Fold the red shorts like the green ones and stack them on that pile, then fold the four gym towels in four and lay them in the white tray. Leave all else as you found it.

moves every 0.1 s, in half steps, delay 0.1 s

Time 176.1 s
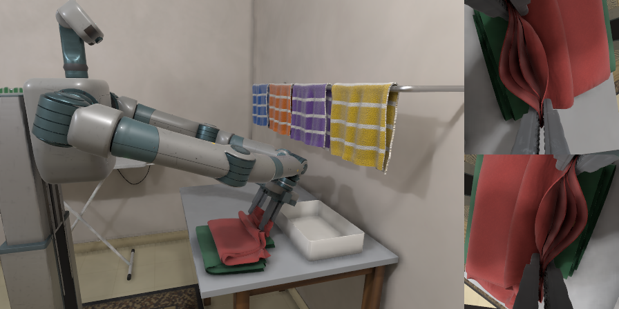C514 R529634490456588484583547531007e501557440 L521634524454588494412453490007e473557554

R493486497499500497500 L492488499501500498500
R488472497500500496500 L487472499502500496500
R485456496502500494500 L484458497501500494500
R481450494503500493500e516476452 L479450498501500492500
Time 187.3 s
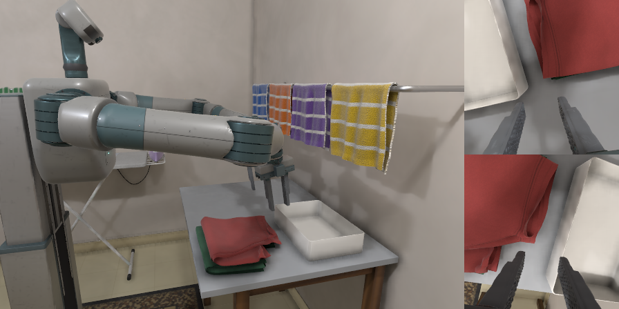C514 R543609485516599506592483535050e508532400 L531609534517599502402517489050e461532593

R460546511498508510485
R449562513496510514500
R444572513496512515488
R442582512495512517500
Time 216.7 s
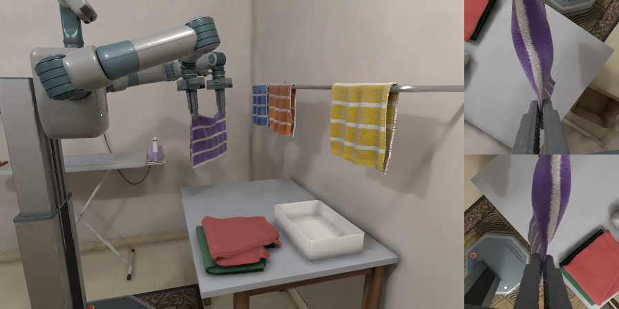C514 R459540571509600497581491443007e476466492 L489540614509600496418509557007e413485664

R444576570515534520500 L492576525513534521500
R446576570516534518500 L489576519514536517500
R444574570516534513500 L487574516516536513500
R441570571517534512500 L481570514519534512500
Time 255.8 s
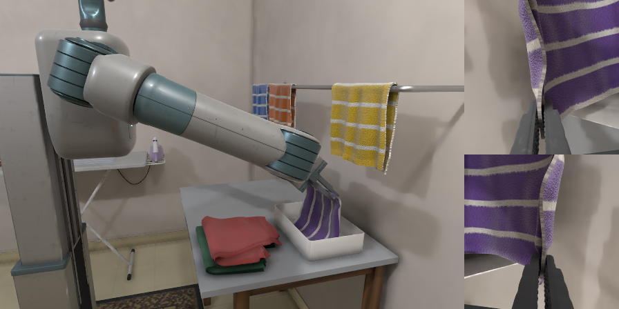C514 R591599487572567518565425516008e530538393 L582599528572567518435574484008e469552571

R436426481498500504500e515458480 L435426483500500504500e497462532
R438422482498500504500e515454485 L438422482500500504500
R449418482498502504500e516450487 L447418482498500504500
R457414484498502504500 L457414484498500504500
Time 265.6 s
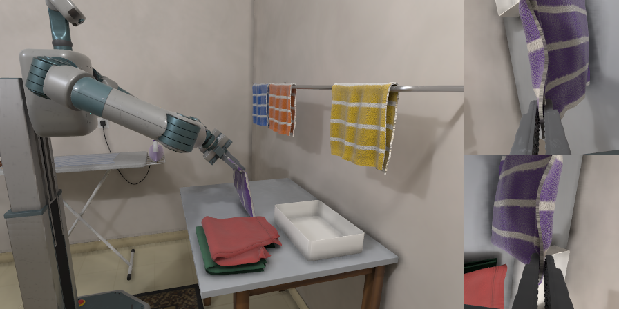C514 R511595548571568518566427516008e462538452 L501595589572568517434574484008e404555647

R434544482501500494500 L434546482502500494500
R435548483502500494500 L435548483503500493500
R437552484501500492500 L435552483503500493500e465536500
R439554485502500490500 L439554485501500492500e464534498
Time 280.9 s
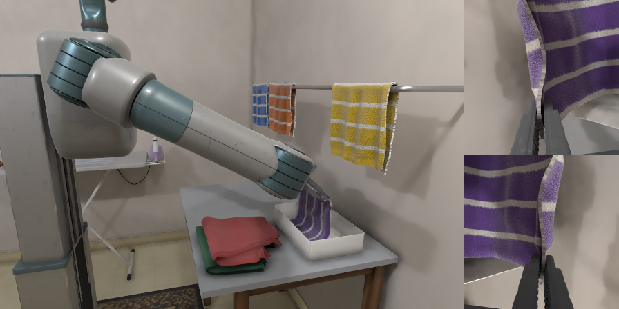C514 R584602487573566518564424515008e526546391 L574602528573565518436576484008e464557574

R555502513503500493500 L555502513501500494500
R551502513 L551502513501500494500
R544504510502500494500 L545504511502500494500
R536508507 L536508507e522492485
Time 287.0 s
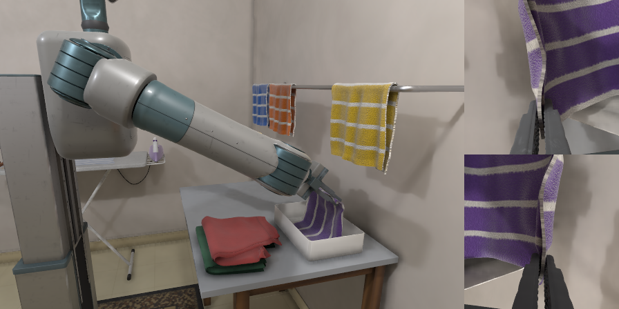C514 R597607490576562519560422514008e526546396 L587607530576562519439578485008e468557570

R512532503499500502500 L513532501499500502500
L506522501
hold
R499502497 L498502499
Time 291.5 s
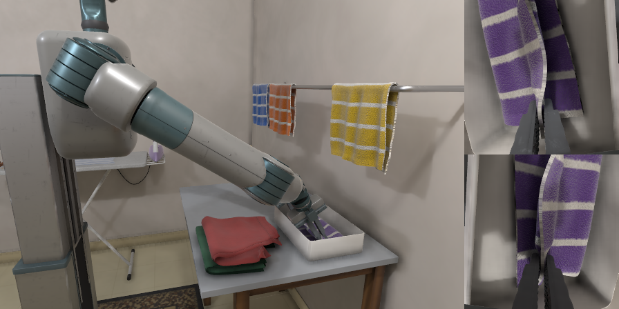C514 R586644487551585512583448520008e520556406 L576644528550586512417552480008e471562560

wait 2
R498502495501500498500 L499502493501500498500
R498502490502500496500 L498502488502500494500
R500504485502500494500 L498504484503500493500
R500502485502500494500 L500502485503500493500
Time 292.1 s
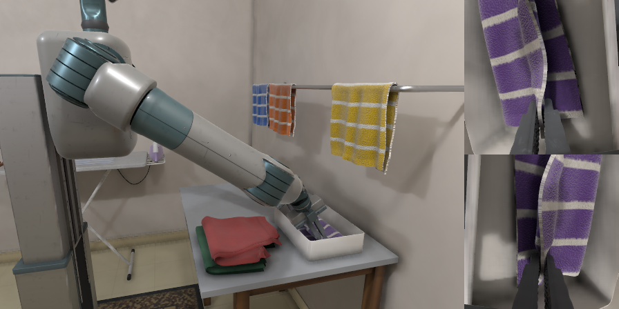C514 R586644486552585513582447520008e520556405 L576644527552585512418553480008e471563560

R503502488 L502502490502500494500
R503500493502500496510 L502500494502500496510
R504498500 L503498499
R506496501501500498510 L504496500500500500508
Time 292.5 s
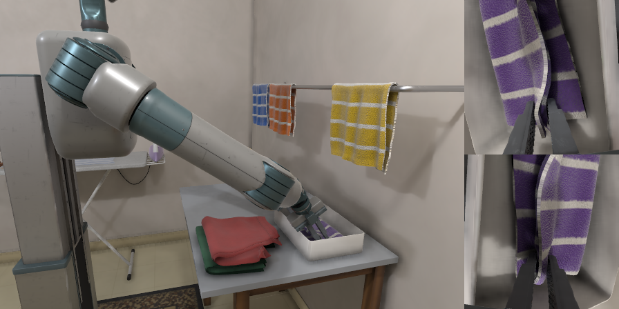C514 R587644484554583514581444520018e519557402 L576644525554583514419556481018e470564559

R506494502 L506496501
R504494502 L504496500
R496488498 L498488499
R489478495500500500505 L491478496500500500506
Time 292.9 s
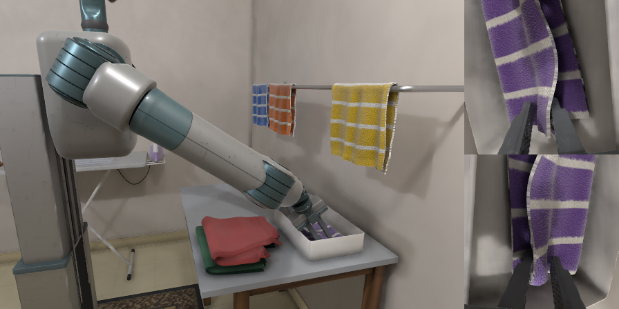C514 R588643485554583514580444520026e520557402 L577643525554583514419556481026e471564559

R483468495e515480485 L483468495
R479462493500500500503 L478460495
R475458492 L475456493
R473454491 L473452493500500500505
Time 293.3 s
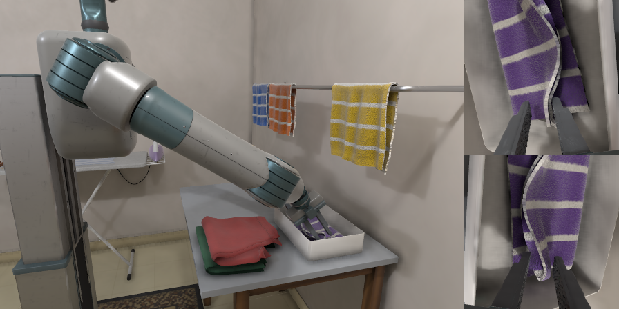C514 R585638484555583514580444520034e521555399 L575638525554583514419556481032e470562562

R473448493 L471450492
R472446490498500499506 L470446494501500498503
R466444492 L469444491
R466442492500500500503 L468442493501500498503
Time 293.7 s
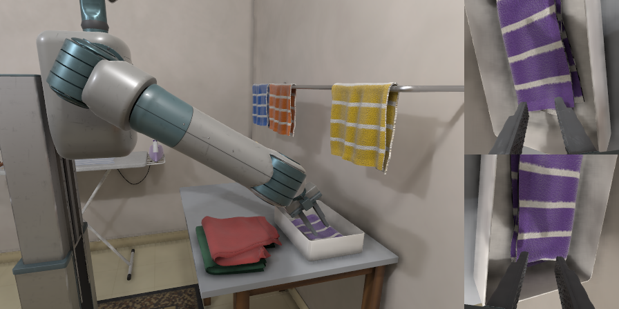C514 R580629483555583514580444520040e523552394 L570629524555583513420556481040e468560567

R466440492501500498500 L466442492
R467440490 L466442492
R466442488 L465442489501500498500
R467442486501500498504e515470480 L467442486501500498504
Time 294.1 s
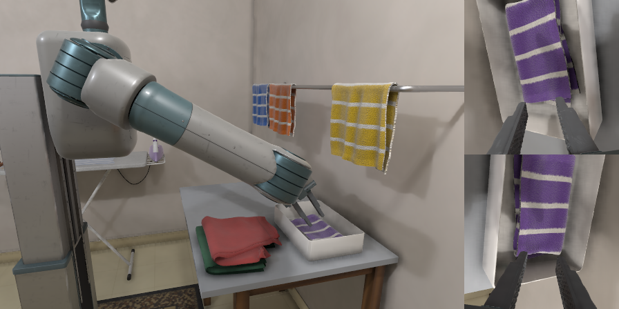C514 R575619482555582514580443520043e525548390 L565619523555582514420557481043e466558571

R467444486 L467442486502500496500
R470446483502500496500 L470444485
R469450480 L470448483e506478511
R472452479 L473452482501500498500e509478508
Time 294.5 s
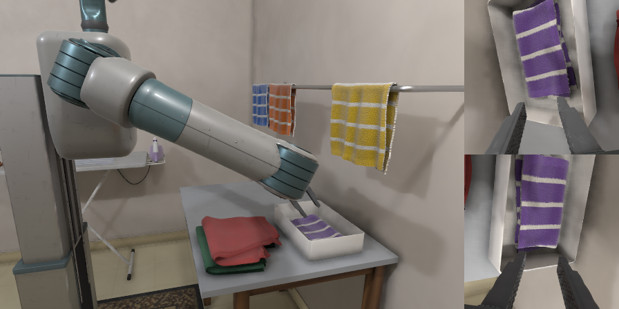C514 R570609479557581514579442519047e527544386 L559609520557581514421558481047e465555575

R475454478499500497500 L473456482
R476460479499500497503 L475460483501500498503
R479464482 L478464484501500498500
R483470484501500498500 L482470486501500498500
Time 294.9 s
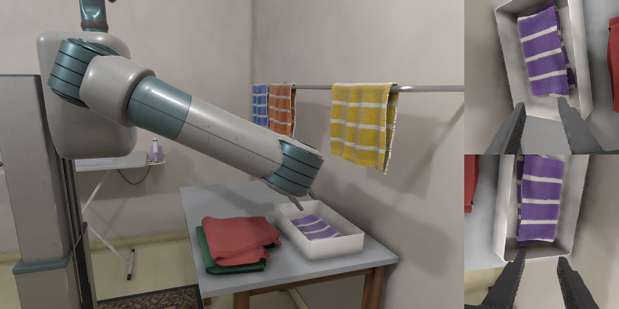C514 R565601476558580515578440520050e528541382 L555601518558580514422559481050e466553576

R488480488 L487480490
hold
hold
hold
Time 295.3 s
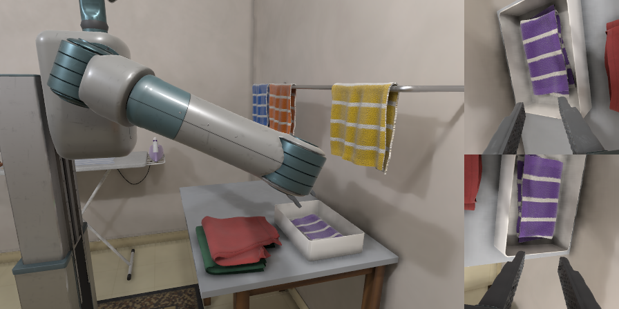C514 R564598474558580515578440519050e528540380 L553598516558580514422560482050e466552576

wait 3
R493482491 L493482491
R491462481 L490462483
R488440473 L487440475
R486430468499502502500 L484428471
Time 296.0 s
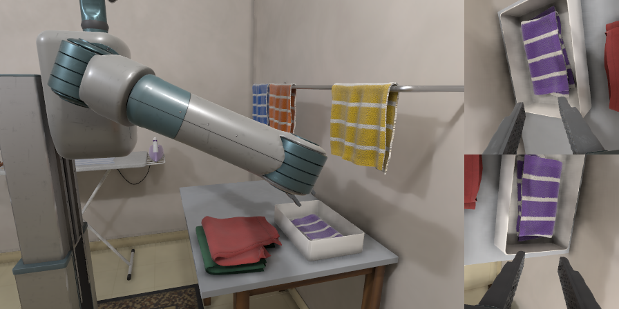C514 R563595473558580515578440519050e529539379 L553595515558580514422560482050e467551576

R485422465 L484420467
R485414463 L485414465499500502500
R489408460499500502500e513440469 L487408464
R490402459e513432469 L489402465499498502500
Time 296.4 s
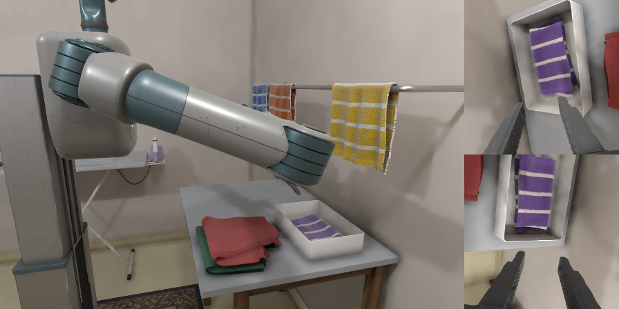C514 R561582468558580514578441519050e530532374 L550582510558580514422560482050e472547574

R492396457499500502500 L492396462499498502500e562424477
R494392458498500504500 L495390461499500502500e567384485
R501388457 L501386461501500503500e567352492
R507384459 L504384465500500504500e560330493
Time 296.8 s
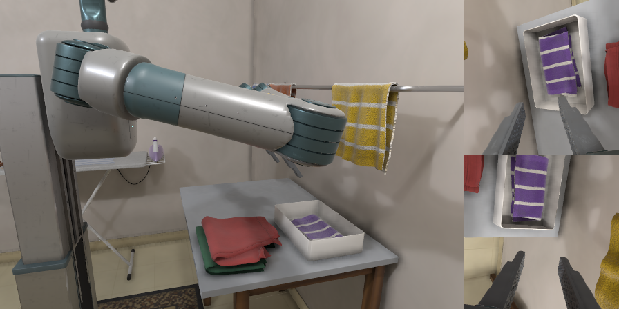C514 R560567462557581514579441519050e532521368 L549567505557581514422559481050e482536570

R511382459498502506500 L509380465499500506500e550322485
R514378458497502507500 L511376464496500509500e538314482
R518374458496500509500e501442487 L515372465496500509500e526326474
R520374459498500510500e498404475 L519374467495500511500e519352467
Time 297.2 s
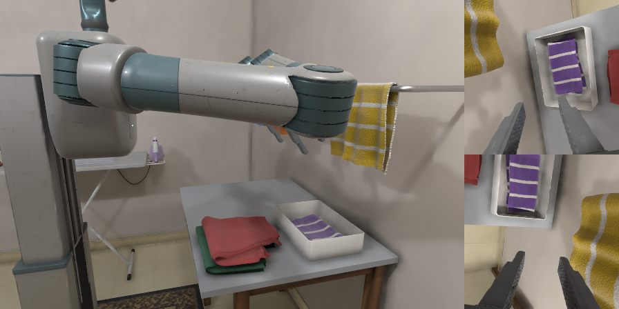C514 R562544454554583513581444519050e533508363 L551544498555582514420557481050e491506568

R524374460498500510500e490384472 L521372466496500509500e513362460
R528374460498500510500e487380475 L525374467496500509500e511380455
R529380462498500510500e485394480 L527378468498500510500e509396449
R530384465498500510500e483402488 L530384471498500510500e506402446
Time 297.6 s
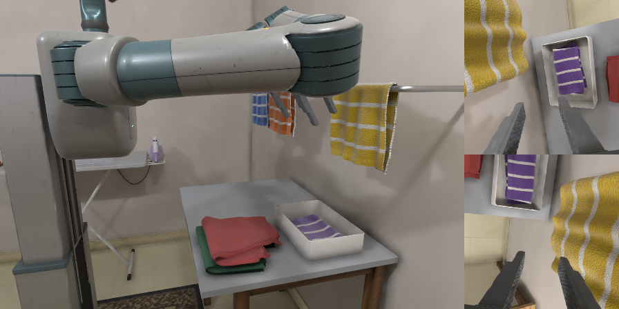C514 R566523447549586512584449520050e531491358 L555523492550586512417551480050e494482562

R535390469496500509500e484412497 L533392473498500510500e502406444
R538396473496500509500e484414506 L539396475495500511500e502414440
R548402479497500512500e485416520 L549402482495500511500
R560406487496500514500e491424537 L562408487494500513500
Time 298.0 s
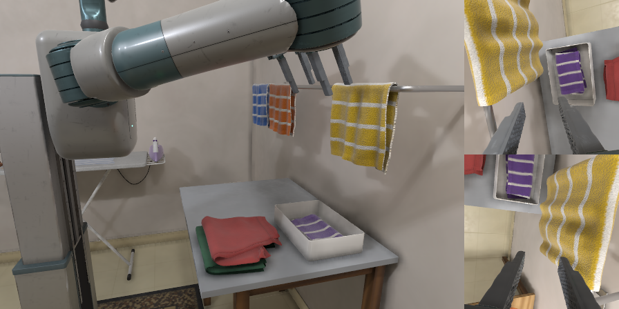C514 R572504441544589510587455521050e528476356 L561503487543589511413545479050e494466553

R570428493496500514500 L568430494496500514500
R574452501496500514500 L572456500496500514500
R573482507496500515500 L570484508496500514500
R571500513496502514500 L570502515496500514500
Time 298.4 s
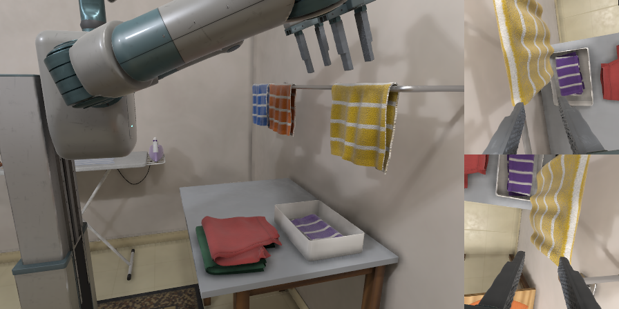C514 R583490439535593509591464522050e528465363 L572490485535593509409536478050e497458539

R565516517494502513500 L566514518496500514500
R556522517495500511500 L558522518497500512500
R538518514 L536520513
L516512509
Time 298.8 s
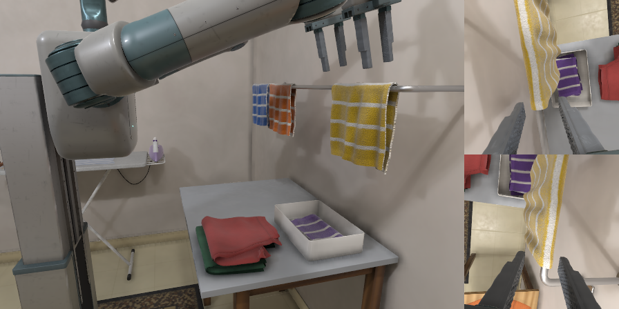C514 R596491441526596507594473523050e530464376 L584491487526596506406527477050e500459526

hold
hold
hold
hold
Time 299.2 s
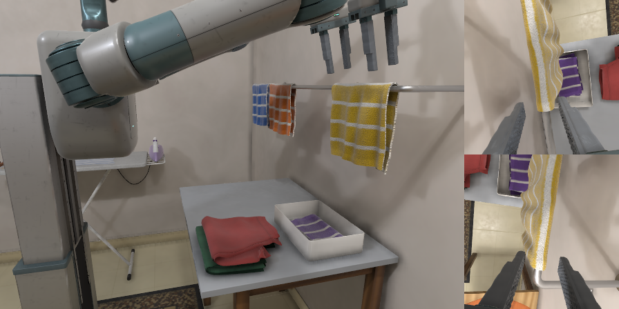C514 R598492441525597506594474523050e531464378 L587492487525597506406526477050e501460523

R497504501
L497504503
L494506504
L493504506
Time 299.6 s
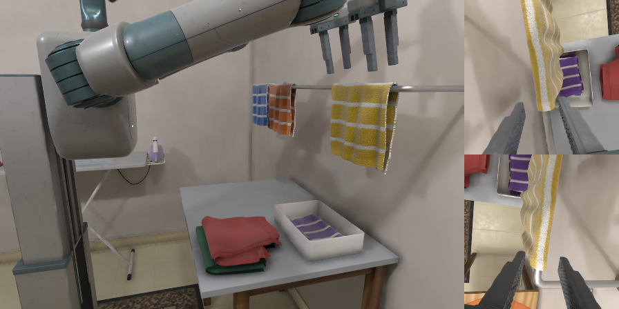C514 R598493441525597506594474523050e531465378 L587492487525596507406526477050e501460523

L493504506
hold
hold
L495502502
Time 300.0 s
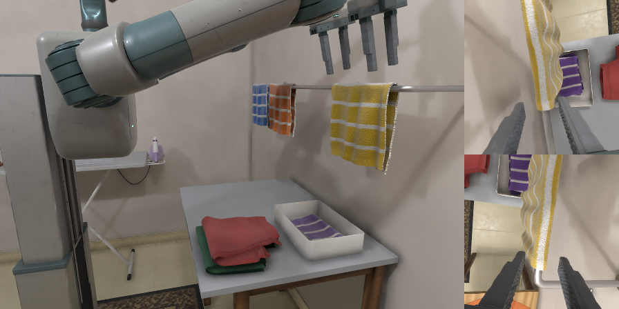C514 R598492441525597506594474523050e531465378 L587493488526596507406526477050e501460524

hold
R497502501 L495502502
R500512500499500502500 L497514501499500502500
R503526497498500506500 L500526500498500506500
R509540495497500507500 L504542502497500507500
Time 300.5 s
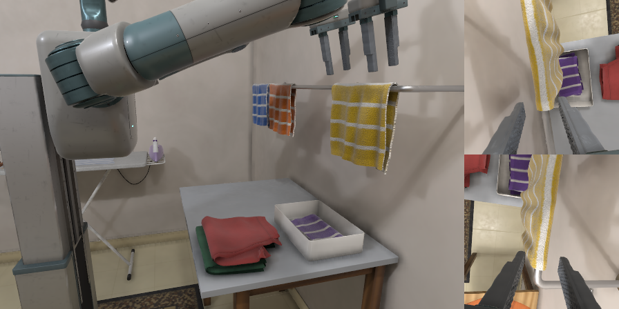C514 R599493441525597506594474523050e531465378 L587494488525597506406526477050e501460524

R511552496499500508497 L506550502497500507497
R512556498499500506500 L507554503498500506500
R508556501e509520510 L506556502
R506550502 L504550502
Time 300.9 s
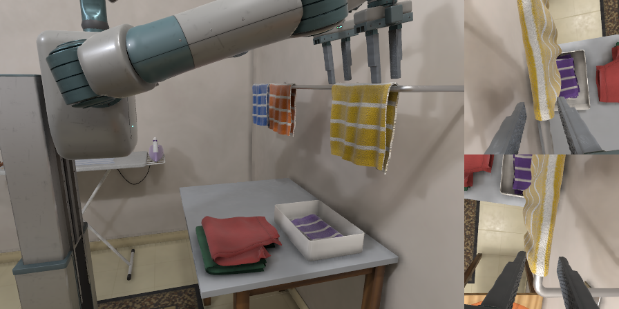C514 R601501440521598505595479523047e532469380 L589501488521598505405522477047e503465522

R503542503 L501542503
R499526502 L498526504500500500500
hold
L497506503
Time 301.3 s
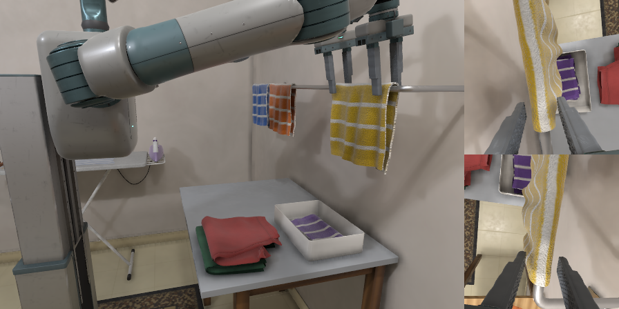C514 R602508440520598505595479523047e533472378 L590508488520598505405521477047e504469523

R497502503
L495502502
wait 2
R495500502
R494500504 L493498501
R493500506
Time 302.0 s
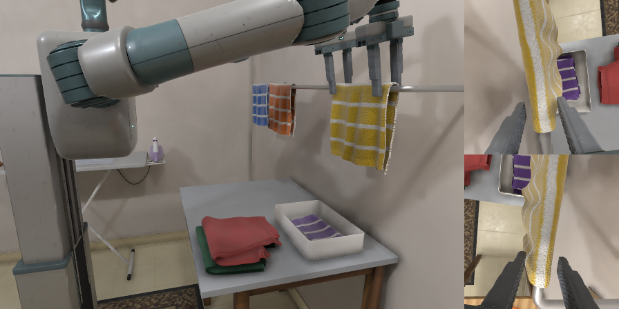C514 R602509441520598505595479523047e533473379 L590509488520598505405521477047e504469523

hold
L492500503
hold
hold
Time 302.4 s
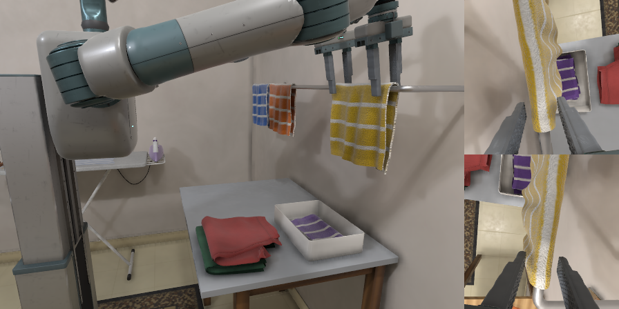C514 R602509441520598505595479523047e533473379 L590508488520598505405521477047e504469523

hold
R496500500500500500497 L495502502500500500497
hold
R495500502500500500497 L495502502500500500497
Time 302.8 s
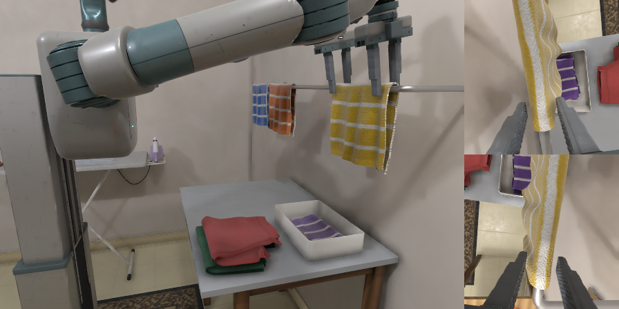C514 R602509441520598505595479523044e533473379 L590508488520598505405521477044e504469524

hold
R497500503500500500497 L495502502500500500497
hold
R496500500498500499497 L495500502500500500497
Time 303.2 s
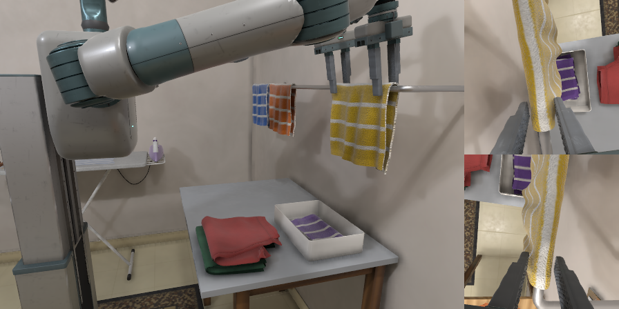C514 R602509441520598505595479523039e533472379 L590508488520598505405521477038e504469523

R496500500
R496500500500500500497 L496500500498500499497
hold
R495500502500500500497 L495502502500500500497
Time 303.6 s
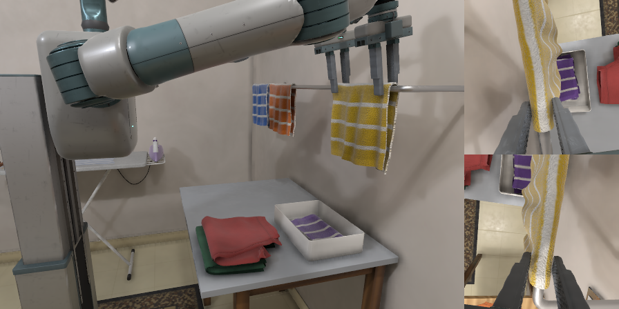C514 R602508441520598505595479523033e533472379 L590508488520598505405521477032e504469523

hold
R497500503500500500497 L493502501500500500497
hold
R495500502500500500497 L493502501500500500497
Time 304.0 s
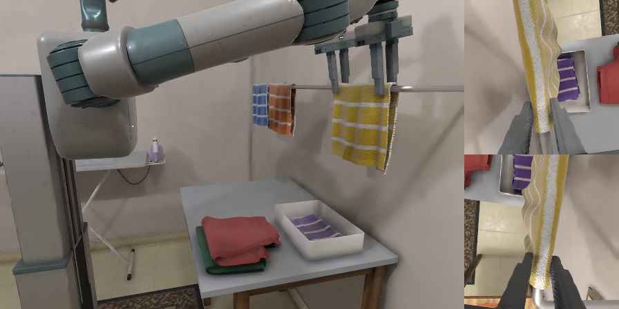C514 R602508441520598505595479523027e533472379 L590508488520598505405520477026e504469523

hold
R496500500500500500497 L493500501500500500497
R496500500
R495500502500500500497 L493502501500500500497
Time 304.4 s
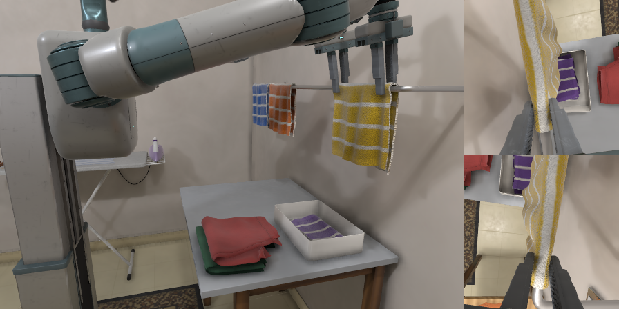C514 R602508441520598505595480523023e533472379 L590508488520598505405521477023e504469523

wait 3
L493500501
R493498501 L491498501
R493494501 L491494501
R493490501 L491492501e495486487
R491488501 L491488501e497484481
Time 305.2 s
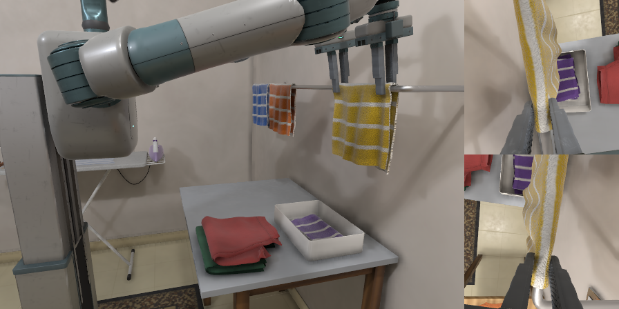C514 R602508441520598505595480523022e533472379 L590508488520598505405520477022e504469523

R491486501 L491486501
R492486499 L491486501
R494488499 L491488501
R493488501 L491488501
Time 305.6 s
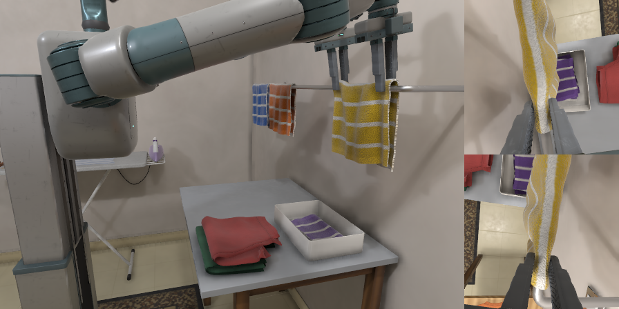C514 R602506441520598505595480523022e533471379 L590506488520598505405520477022e503467523

R493490501 L491490501
R493488501 L491490501
R493488501 L491490501
R493488501500500500497 L491490501500500500497
